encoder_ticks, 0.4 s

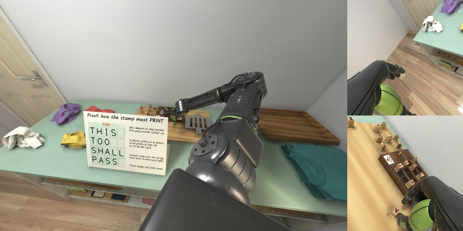R joints 44 101 -77 109 41 -43 85, 347 -574 70, 0 0 -100, 72 -70 0, 10, tips 15 29 124, 15 65 126, 7 43 74, -10 40 66, -22 39 59. L joints 91 52 -57 100 69 -97 41, 525 267 374, 0 0 -100, -100 0 0, 96, tips 15 12 123, 21 -106 124, 4 -106 125, -13 -107 122, -28 -104 102. Torso joints 457. Base. Head -60 40. Camera 64 -75 615, 38 -66 -65, -87 -50 0
2545,3192,1177,3287,2514,1554,3014,10,15,29,124,15,65,126,7,43,74,-10,40,66,-22,39,59,3078,2640,1404,3188,2838,949,2509,96,15,12,123,21,-106,124,4,-106,125,-13,-107,122,-28,-104,102,457,0,0,2048,1362,2505

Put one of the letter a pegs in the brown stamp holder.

2540,3183,1167,3280,2495,1565,3035,13,15,27,125,15,67,126,7,43,74,-10,40,66,-21,39,59,3078,2640,1404,3188,2838,949,2509,96,15,12,123,21,-106,124,4,-106,125,-13,-107,122,-28,-104,102,457,0,0,2048,1364,2505
